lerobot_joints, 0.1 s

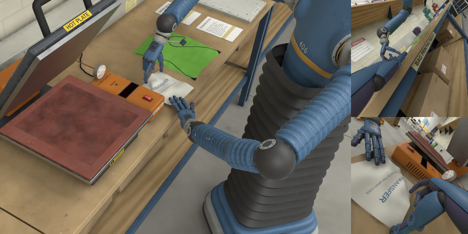R joints 44 72 -63 120 -112 44 -171, 572 -334 873, -4 6 -100, 78 63 1, 66, tips 15 -14 141, 15 99 142, 6 34 80, -9 32 70. L joints 82 33 -124 110 50 6 16, 507 -73 793, 2 -44 -90, -2 90 -44, 31, tips 62 -120 84, 27 -160 111, 4 -172 118, -18 -164 112. Torso joints 457. Camera 1073 1242 2157, -27 -68 -68, -95 28 11
{"right_j1.pos": 44.3, "right_j2.pos": 72.1, "right_j3.pos": -63.4, "right_j4.pos": 119.5, "right_j5.pos": -111.9, "right_j6.pos": 43.7, "right_j7.pos": -170.8, "right_grip.pos": 57, "right_thumb_x.pos": 14.6, "right_thumb_y.pos": -14.3, "right_thumb_z.pos": 141.5, "right_index_x.pos": 15.0, "right_index_y.pos": 98.8, "right_index_z.pos": 141.8, "right_middle_x.pos": 6.4, "right_middle_y.pos": 34.1, "right_middle_z.pos": 79.9, "right_ring_x.pos": -8.6, "right_ring_y.pos": 31.8, "right_ring_z.pos": 70.2, "left_j1.pos": 82.0, "left_j2.pos": 32.8, "left_j3.pos": -124.1, "left_j4.pos": 110.3, "left_j5.pos": 49.8, "left_j6.pos": 6.1, "left_j7.pos": 15.8, "left_grip.pos": 27, "left_thumb_x.pos": 61.9, "left_thumb_y.pos": -120.3, "left_thumb_z.pos": 83.9, "left_index_x.pos": 27.2, "left_index_y.pos": -160.5, "left_index_z.pos": 110.7, "left_middle_x.pos": 4.1, "left_middle_y.pos": -172.3, "left_middle_z.pos": 117.7, "left_ring_x.pos": -18.4, "left_ring_y.pos": -163.7, "left_ring_z.pos": 111.5, "t1.pos": 457.2}

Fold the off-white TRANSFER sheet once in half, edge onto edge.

{"right_j1.pos": 43.8, "right_j2.pos": 72.1, "right_j3.pos": -63.6, "right_j4.pos": 119.3, "right_j5.pos": -112.1, "right_j6.pos": 42.7, "right_j7.pos": -171.0, "right_grip.pos": 20, "right_thumb_x.pos": 15.6, "right_thumb_y.pos": 18.7, "right_thumb_z.pos": 143.5, "right_index_x.pos": 16.0, "right_index_y.pos": 65.8, "right_index_z.pos": 139.8, "right_middle_x.pos": 6.3, "right_middle_y.pos": 34.1, "right_middle_z.pos": 76.3, "right_ring_x.pos": -8.6, "right_ring_y.pos": 31.8, "right_ring_z.pos": 66.6, "left_j1.pos": 83.0, "left_j2.pos": 31.6, "left_j3.pos": -125.1, "left_j4.pos": 110.2, "left_j5.pos": 50.5, "left_j6.pos": 4.0, "left_j7.pos": 16.7, "left_grip.pos": 14, "left_thumb_x.pos": 61.9, "left_thumb_y.pos": -120.3, "left_thumb_z.pos": 83.9, "left_index_x.pos": 27.2, "left_index_y.pos": -160.2, "left_index_z.pos": 110.9, "left_middle_x.pos": 4.1, "left_middle_y.pos": -156.3, "left_middle_z.pos": 132.7, "left_ring_x.pos": -18.3, "left_ring_y.pos": -163.4, "left_ring_z.pos": 112.0, "t1.pos": 456.8}
